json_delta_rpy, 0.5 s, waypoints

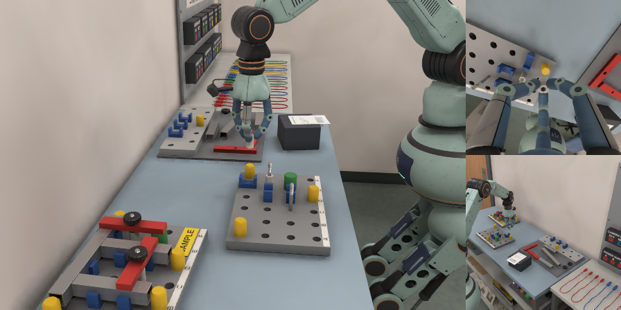R 497 262 992, 1 -1 -100, -10 -99 1, 13, tips 0 -14 146, 12 7 146, -13 8 146. Base. Camera 425 1221 1370, 11 -91 -41, -99 -12 0

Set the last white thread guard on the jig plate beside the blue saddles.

{"arm": {"position": {"x": -101.3, "y": 140.8, "z": -9.6}, "rotation": {"roll": 0.4, "pitch": 0.5, "yaw": 16.1}, "grip": 0.00, "thumb": {"thumb_x": 0.0, "thumb_y": 6.4, "thumb_z": -2.8}, "index": {"index_x": -8.3, "index_y": -4.4, "index_z": -4.6}, "middle": {"middle_x": 8.1, "middle_y": -4.5, "middle_z": -3.8}}, "base": {"forward": 0.0, "left": -0.1, "turn_left": 0.0}}
